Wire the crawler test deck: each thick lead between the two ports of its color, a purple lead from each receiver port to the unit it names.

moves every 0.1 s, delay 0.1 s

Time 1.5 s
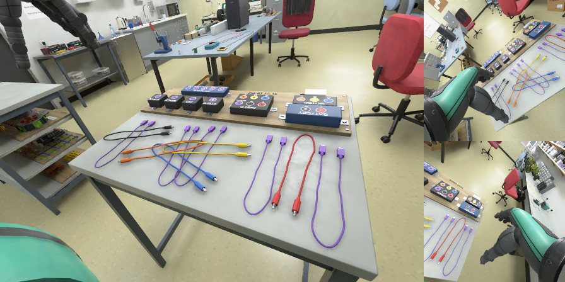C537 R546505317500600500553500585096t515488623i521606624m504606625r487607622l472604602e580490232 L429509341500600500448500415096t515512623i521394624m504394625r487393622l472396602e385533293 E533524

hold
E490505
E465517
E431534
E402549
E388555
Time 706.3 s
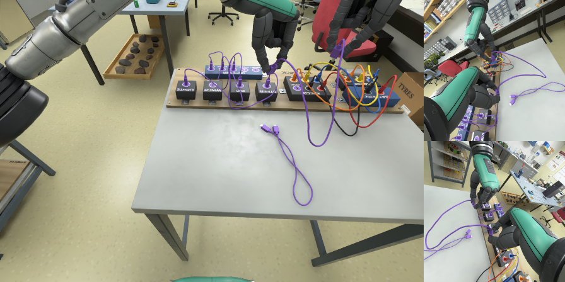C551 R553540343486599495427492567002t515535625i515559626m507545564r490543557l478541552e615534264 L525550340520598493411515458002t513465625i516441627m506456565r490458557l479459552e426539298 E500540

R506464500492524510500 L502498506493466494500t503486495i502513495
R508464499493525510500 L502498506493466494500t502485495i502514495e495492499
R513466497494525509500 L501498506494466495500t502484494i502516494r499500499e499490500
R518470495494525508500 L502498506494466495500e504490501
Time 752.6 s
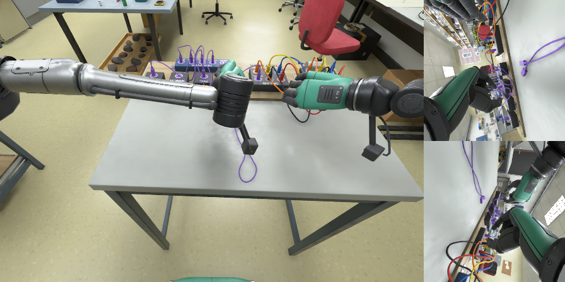C551 R547579352497557582400495500013t515527624i515567626m507543574r490540566l478539559e622535247 L499579355445557562427504432013t515473624i515433625m506456574r490460566l478461560e423530298 E500540

R502515500 L520534501501500499500e523519503
R501513499 L511531501
R501509499 L505522501
R501507499 L503515500
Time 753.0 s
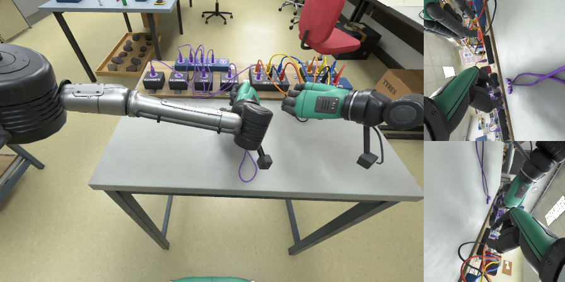C551 R548585351497557582400495500013t515527624i515567626m507543574r490540566l478539559e622536247 L507593356446557562427505432013t515473624i515433625m506456574r490460566l478461560e434538300 E500540

L501507500
hold
hold
hold
L497502502500503500500i500501500
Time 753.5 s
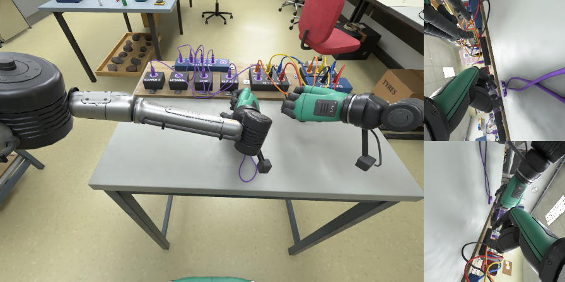C551 R549587351497557582400495500013t515527624i515567626m507543574r490540566l478539559e622536247 L507596356446557562427505432013t515473624i515433625m506456574r490460566l478461560e436540300 E500540

L495505504500505500500t501493499i501507499m500500499r500500499l501500499
L493507505500504500500t500499500i500501500m500500501r500500501l501500500
L493508504500502500500t501492498i501508498m500500499r500500499l500500499
L497509502500501500500t499502501i499498501m500500501r500500501l500500501
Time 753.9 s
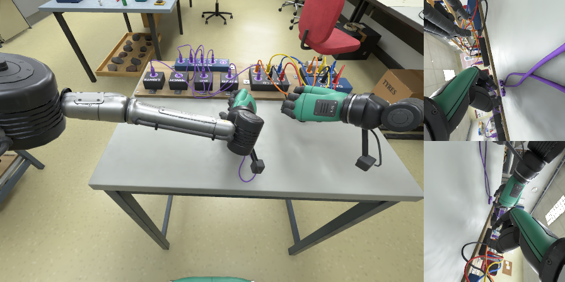C551 R549587351497557582400495500013t515527624i515567626m507543574r490540566l478539559e622536247 L506597357449557565424505435007t516469624i516437625m507456573r490460565l479461559e433541299 E500540

L501509499
L504506496i499496501
L503502495
L503503496t500501500l500500499
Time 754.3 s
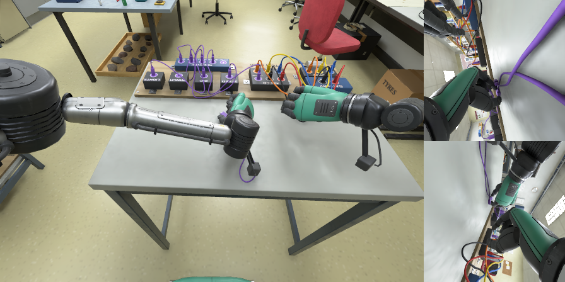C551 R549587351497557582400495500013t515527624i515567626m507543574r490540566l478539559e622537247 L505600358449556565424505436009t515470624i515436626m507456574r490460566l479461560e433542299 E500540

L502505498
L501506499
L500508499
Lt502500500
